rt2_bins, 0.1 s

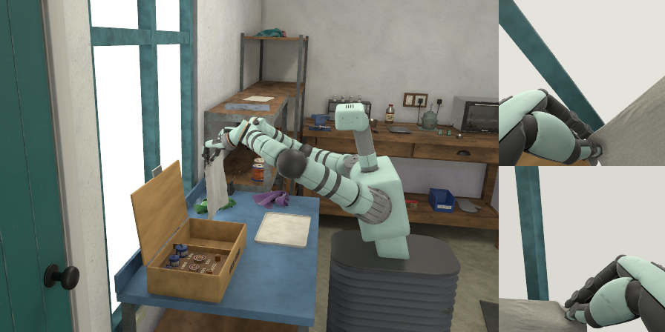R 699 -166 328, 22 81 -54, 94 -4 34, 0, tips 12 34 105, 18 39 104, 6 39 106. L 700 59 310, 32 -23 -92, -95 -4 -32, 0, tips 14 -30 106, 18 -41 105, 3 -35 104. Base. Camera 291 1589 758, 16 -95 -28, -98 -17 3

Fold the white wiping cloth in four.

0 129 127 125 127 127 130 255 128 128 128 128 128 128 128 128 128 129 128 129 132 127 127 255 128 128 128 128 128 128 128 128 128 128 128 128
